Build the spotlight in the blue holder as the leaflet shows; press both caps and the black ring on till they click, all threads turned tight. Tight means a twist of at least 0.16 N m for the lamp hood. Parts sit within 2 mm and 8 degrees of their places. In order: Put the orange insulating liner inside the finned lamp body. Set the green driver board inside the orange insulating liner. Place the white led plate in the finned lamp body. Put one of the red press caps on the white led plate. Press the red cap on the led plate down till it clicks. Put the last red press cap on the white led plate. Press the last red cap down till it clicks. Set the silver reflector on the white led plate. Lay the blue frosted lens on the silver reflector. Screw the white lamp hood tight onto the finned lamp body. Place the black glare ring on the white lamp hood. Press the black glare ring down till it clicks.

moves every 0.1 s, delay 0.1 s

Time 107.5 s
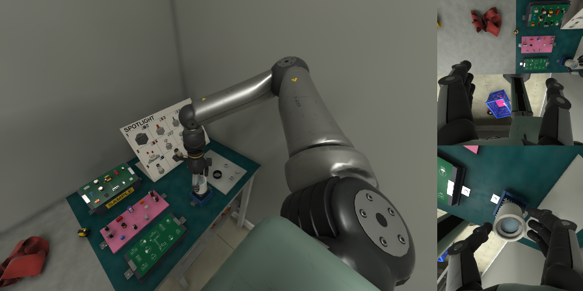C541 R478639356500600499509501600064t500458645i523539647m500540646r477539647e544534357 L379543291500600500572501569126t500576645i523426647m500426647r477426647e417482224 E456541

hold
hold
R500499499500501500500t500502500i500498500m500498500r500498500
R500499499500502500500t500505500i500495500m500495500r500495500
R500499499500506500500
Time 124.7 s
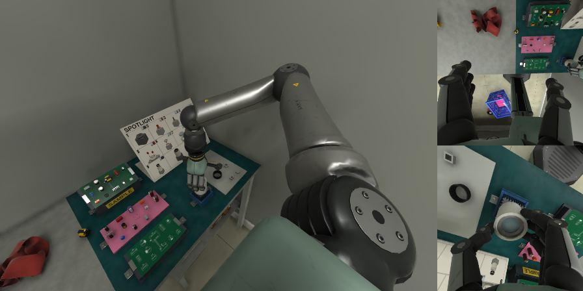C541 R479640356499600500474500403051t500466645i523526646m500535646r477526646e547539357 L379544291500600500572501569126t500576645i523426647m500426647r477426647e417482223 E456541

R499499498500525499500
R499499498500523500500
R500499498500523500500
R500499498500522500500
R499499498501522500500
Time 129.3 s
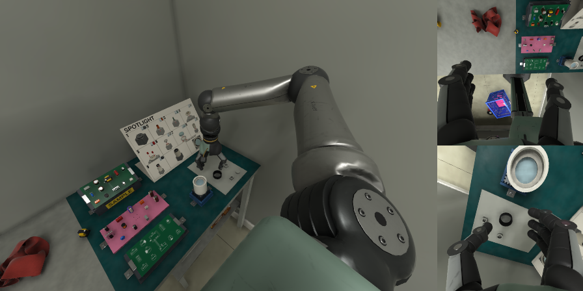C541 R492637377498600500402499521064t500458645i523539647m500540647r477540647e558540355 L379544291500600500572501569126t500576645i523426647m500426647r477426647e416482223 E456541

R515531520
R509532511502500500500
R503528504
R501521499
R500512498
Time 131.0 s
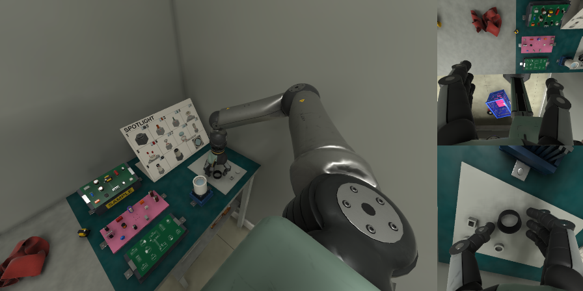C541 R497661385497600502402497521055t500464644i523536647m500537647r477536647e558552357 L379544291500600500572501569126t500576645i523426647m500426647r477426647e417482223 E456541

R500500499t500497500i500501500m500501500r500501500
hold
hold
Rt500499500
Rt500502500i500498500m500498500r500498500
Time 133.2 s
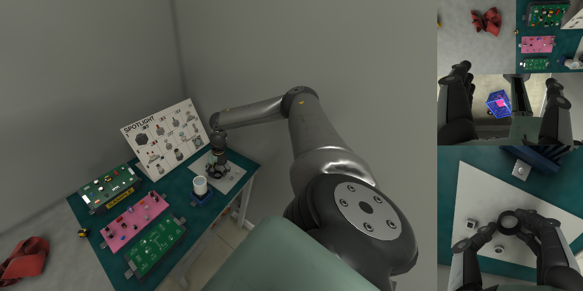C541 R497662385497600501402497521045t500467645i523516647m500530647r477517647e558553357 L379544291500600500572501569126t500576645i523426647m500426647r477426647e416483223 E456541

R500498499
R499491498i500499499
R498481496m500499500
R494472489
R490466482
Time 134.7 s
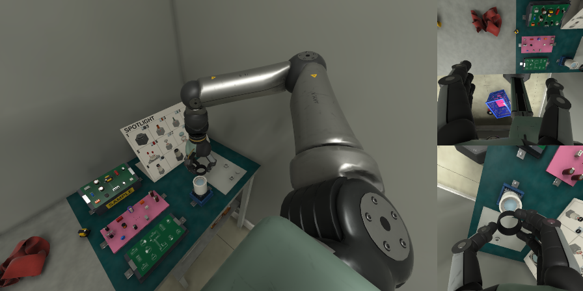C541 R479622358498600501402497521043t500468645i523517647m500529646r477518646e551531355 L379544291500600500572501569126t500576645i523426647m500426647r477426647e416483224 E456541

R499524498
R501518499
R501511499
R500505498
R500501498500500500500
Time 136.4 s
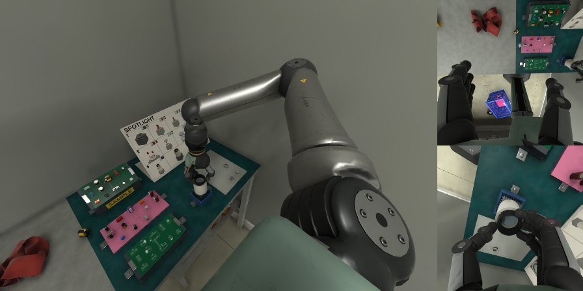C541 R479634356496600501402496521043t500468645i523517647m500529646r477518646e549535356 L379544291500600500572501569126t500576645i523426647m500426647r477426647e417482223 E456541

R500502498
R500501499
hold
hold
hold
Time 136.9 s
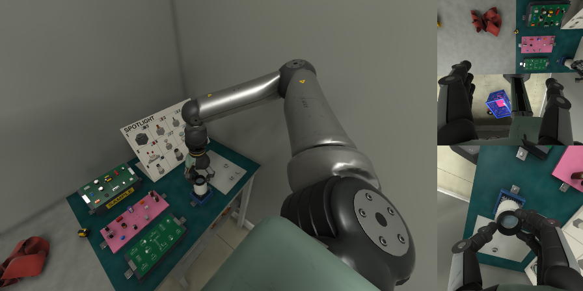C541 R479635356496600501402496521043t500468644i523517647m500529646r477518646e549536357 L379544291500600500572501569126t500576645i523426647m500426647r477426647e417483223 E456541

Rt500501500r500499500
Rt500499500i500499500m500499500r500499500
Ri500501500m500501500r500501500
Rt500499500
Rt500499500i500502500m500502500r500502500
Rt500498500i500502500m500502500r500502500
Rt500495500i500506500m500506500r500506500
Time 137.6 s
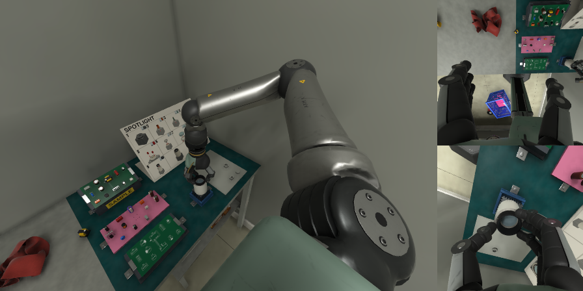C541 R479635356496600501402496521045t500467645i523518647m500529646r477519646e549536357 L379544291500600500572501569126t500576645i523426647m500426647r477426647e417482223 E456541

Rt500495500i500510500r500510500
Ri500512500m500503500r500512500
Rt500499500i500511500r500510500
Rt500501500m500499500
hold
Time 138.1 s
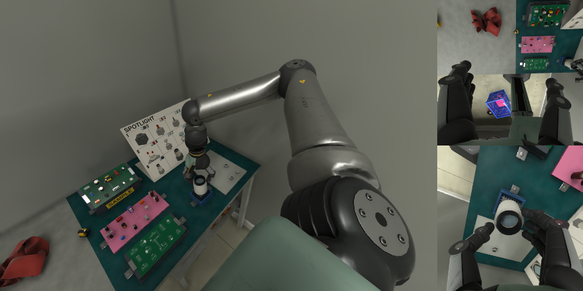C541 R479635356496600501402496521054t500462645i523530647m500534646r477530647e549536357 L379544291500600500572501569126t500576645i523426647m500426647r477426647e417482223 E456541

R500497498t500503500
R500492498
R500490498
R500492498500500499500
R500494498
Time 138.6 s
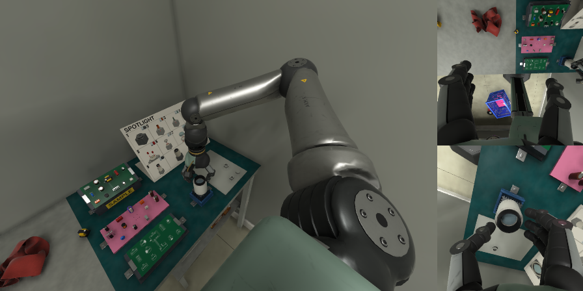C541 R479633356496600501402496521051t500464645i523533647m500534646r477533647e550535356 L379544291500600500572501569126t500576645i523426647m500426647r477426647e417482223 E456541

hold
hold
hold
Rt500503500i500496500m500497500r500497500
R500499499t500507500i500493500m500493500r500493500
Rt500510500i500490500m500490500r500490500
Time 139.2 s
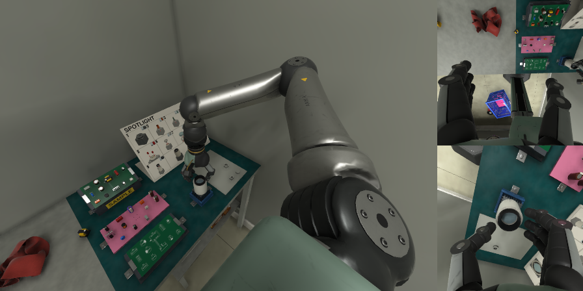C541 R479632356497600501402497521050t500465645i523533647m500533646r477533647e549535356 L379544291500600500572501569126t500576645i523426647m500426647r477426647e417482223 E456541

Rt500505500i500497500m500497500r500497500
Rt500504500i500498500m500499500r500498500
Rt500501500i500499500m500499500r500499500
Rt500504500i500495500m500495500r500495500
Rt500504500i500495500
Rt500504500m500496500
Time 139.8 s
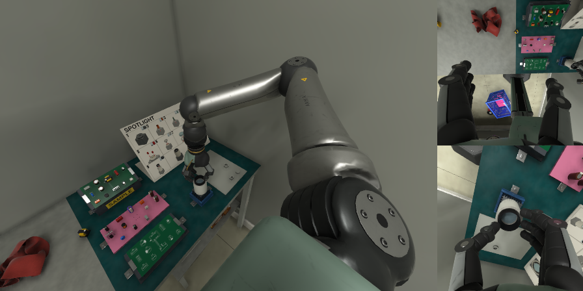C541 R479632356497600501402497521035t500473645i523525647m500526646r477525647e549535356 L379544291500600500572501569126t500576645i523426647m500426647r477426647e417482223 E456541

Rm500499500
R500501499t500501500m500499500
R500504499t500501500i500499500r500499500
R500506498t500504499i500497499m500498499r500497499
R500506498t500501500i500499500m500501500r500499500
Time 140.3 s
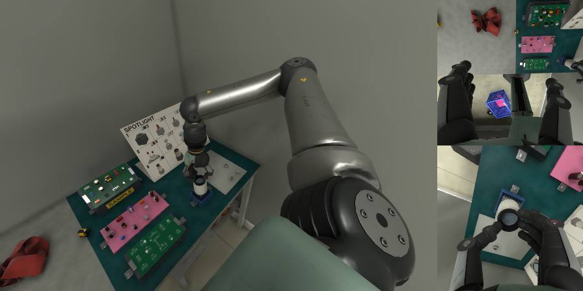C541 R478633356497600501402497521028t500477645i523521647m500522646r477521647e549535356 L379544291500600500572501569126t500576645i523426647m500426647r477426647e417482223 E456541

R500506498i500501500m500499500
R500509499i500501500m500500501
R500512499t500503500i500498500m500499500r500499500
R500514499t500505499i500497499m500498500r500498499
R500515499
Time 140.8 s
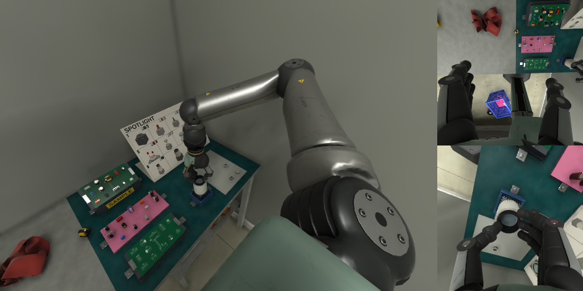C541 R478634356497600501402497521027t500477644i523521646m500522646r477520646e548536358 L379544291500600500572500569126t500576645i523426647m500426647r477426647e416483224 E456541

R500516499t500504500
hold
hold
R500500500t500502501i500502501m500500501r500502501
R500496499t500492502i500512502m500510502r500512502
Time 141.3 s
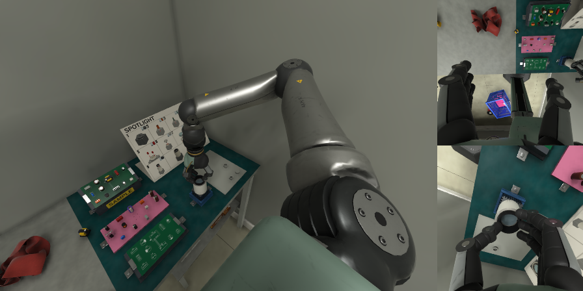C541 R478634357498600501402498521027t500477643i523518646m500522645r477519646e547536358 L379544291500600500572500569126t500576645i523426647m500426647r477426647e416483225 E456541

R501483500t500480501i500523501m500520501r500523501
R503466502t500476500i500525500m500522500r500524500
R508458509t500481500m500516500e513482494
R512462516e512477492
R512471522r500504500e510482493
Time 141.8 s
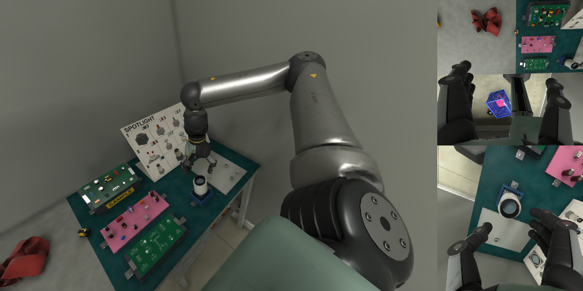C541 R480621359497600501402497521069t500456645i523543647m500543647r477543647e552532355 L379544290500600500572501569126t500576645i523426647m500426647r477426647e417482223 E456541

R511480522e507492496
R509487518e505497498
R506490512e504496498
R504493506e500498499
R502495502
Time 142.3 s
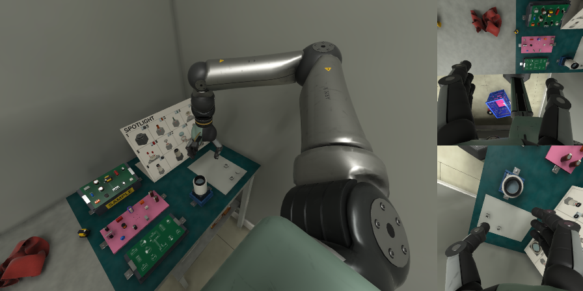C541 R485612369497600501402497521074t500454645i523545646m500545647r477545647e557526352 L379544291500600499572501569126t500576645i523426647m500426647r477426647e416482223 E456541

R501498500
hold
hold
hold
hold
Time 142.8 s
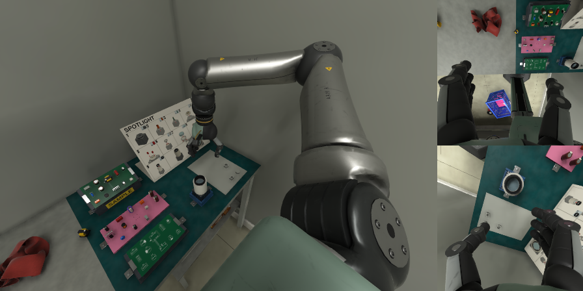C541 R486611370497600501402497521074t500453645i523545646m500545647r477545647e558526352 L379544291500600500572501569126t500576645i523426647m500426647r477426647e417482223 E456541

hold
hold
hold
hold
hold
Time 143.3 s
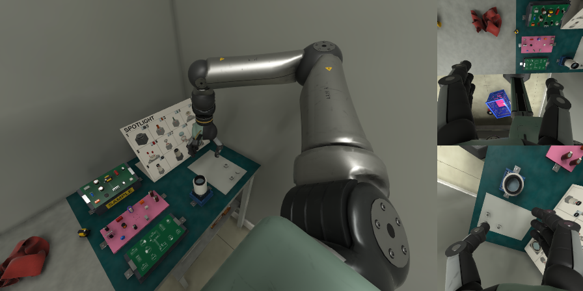C541 R486611370497600501402497521074t500453645i523545646m500545647r477545647e558526352 L379544291500600500572501569126t500576645i523426647m500426647r477426647e417482223 E456541

hold
hold
hold
hold
hold
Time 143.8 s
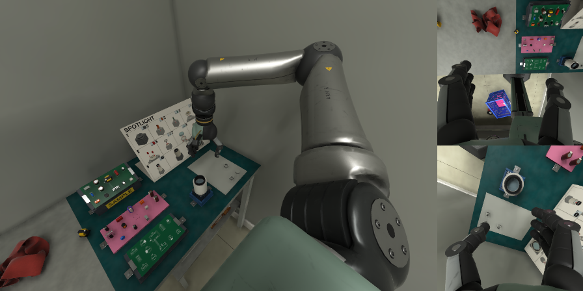C541 R486611370497600501402497521074t500453645i523545646m500545647r477545647e558526352 L379544291500600500572501569126t500576645i523426647m500426647r477426647e417482223 E456541

done
